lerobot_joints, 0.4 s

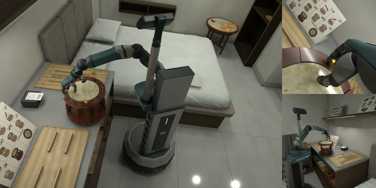R joints -87 37 70 37 0, 82 694 1042, 0 -2 -100, 5 100 -2, 31, tips 15 14 124, 15 77 125, 7 44 74. Torso joints 591. Base. Camera -960 663 2048, 63 -31 -71, -34 -93 11
{"j1.pos": -86.9, "j2.pos": 37.4, "j3.pos": 69.9, "j4.pos": 37.0, "j5.pos": -0.2, "grip.pos": 33, "thumb_x.pos": 15.1, "thumb_y.pos": 14.2, "thumb_z.pos": 124.1, "index_x.pos": 15.2, "index_y.pos": 77.1, "index_z.pos": 125.4, "middle_x.pos": 6.7, "middle_y.pos": 43.8, "middle_z.pos": 73.8, "t1.pos": 591.5, "forward.pos": 0.0, "left.pos": 0.0, "turn_left.pos": 0.0}

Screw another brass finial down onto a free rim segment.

{"j1.pos": -86.4, "j2.pos": 38.8, "j3.pos": 67.6, "j4.pos": 37.8, "j5.pos": 0.0, "grip.pos": 35, "thumb_x.pos": 15.2, "thumb_y.pos": 14.3, "thumb_z.pos": 124.1, "index_x.pos": 13.8, "index_y.pos": 82.6, "index_z.pos": 125.2, "middle_x.pos": 6.6, "middle_y.pos": 43.8, "middle_z.pos": 73.9, "t1.pos": 591.5, "forward.pos": -0.1, "left.pos": 0.0, "turn_left.pos": 0.0}
